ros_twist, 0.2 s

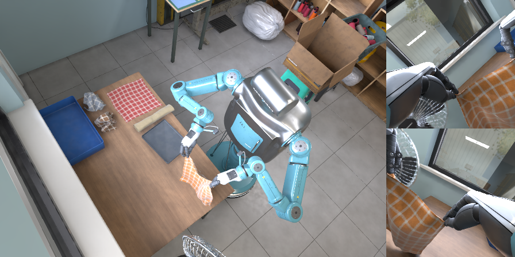R 502 -79 249, 29 33 -90, 95 1 31, 0, tips 13 42 124, 21 47 124, 6 50 126. L 509 119 292, 42 -16 -89, -88 16 -45, 0, tips 10 -41 124, 21 -42 123, 9 -52 128. Base. Camera 948 261 1505, -39 -31 -87, -78 61 13

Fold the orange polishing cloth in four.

right_twist: {linear: {x: -0.018, y: -0.009, z: 0.031}, angular: {x: -0.36, y: -0.21, z: -0.17}}
right_gripper: {position: 0.000}
right_thumb: {thumb_x: 0.000, thumb_y: 0.000, thumb_z: 0.000}
right_index: {index_x: 0.000, index_y: 0.000, index_z: 0.000}
right_middle: {middle_x: 0.000, middle_y: 0.000, middle_z: 0.000}
left_twist: {linear: {x: -0.029, y: 0.015, z: -0.038}, angular: {x: -0.01, y: 0.03, z: 0.29}}
left_gripper: {position: 0.000}
left_thumb: {thumb_x: 0.000, thumb_y: 0.000, thumb_z: 0.000}
left_index: {index_x: 0.000, index_y: 0.000, index_z: 0.000}
left_middle: {middle_x: 0.000, middle_y: 0.000, middle_z: 0.000}
cmd_vel: {linear: {x: 0.000, y: 0.000}, angular: {z: 0.00}}
